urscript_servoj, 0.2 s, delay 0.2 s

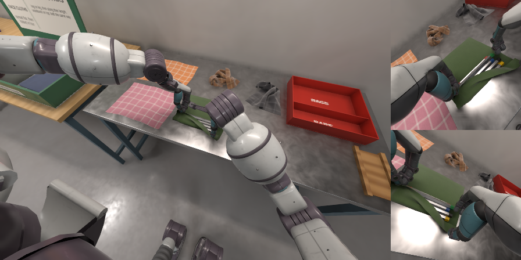R joints 58 13 -53 123 9 -114 62, 555 81 55, -12 4 -99, 99 -8 -13, 54, tips 21 21 153, 30 95 155, 6 95 155. L joints 111 71 -103 119 72 -53 41, 591 280 51, -30 -7 -95, -92 28 27, 0, tips 21 -57 150, 26 -69 154, 5 -66 153. Torso joints 442. Base. Head 24 57. Camera 197 28 584, 49 22 -84, 41 -91 0
servoj([1.0133, 0.2205, -0.9223, 2.1433, 0.1542, -1.9936, 1.0815]) # right
rq_move(139) # right
set_thumb([0.021, 0.021, 0.153]) # right
set_index([0.030, 0.095, 0.155]) # right
set_middle([0.006, 0.095, 0.155]) # right
servoj([1.9310, 1.2371, -1.8011, 2.0836, 1.2498, -0.9180, 0.7128]) # left
rq_move(255) # left
set_thumb([0.021, -0.057, 0.150]) # left
set_index([0.026, -0.069, 0.154]) # left
set_middle([0.005, -0.066, 0.153]) # left
set_torso([0.442])
set_base([0.000, 0.000, 0.0000])
set_head([0.4212, 1.0014])

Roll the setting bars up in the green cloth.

servoj([1.2717, 0.3347, -1.2282, 2.1664, 0.3290, -2.0217, 1.5448]) # right
set_thumb([0.022, 0.021, 0.153]) # right
set_index([0.029, 0.095, 0.155]) # right
set_middle([0.006, 0.095, 0.154]) # right
servoj([1.9316, 1.2381, -1.8007, 2.0844, 1.2496, -0.9181, 0.7127]) # left
set_thumb([0.025, -0.077, 0.140]) # left
set_index([0.029, -0.048, 0.145]) # left
set_middle([0.006, -0.059, 0.150]) # left
set_head([0.4196, 1.0009])
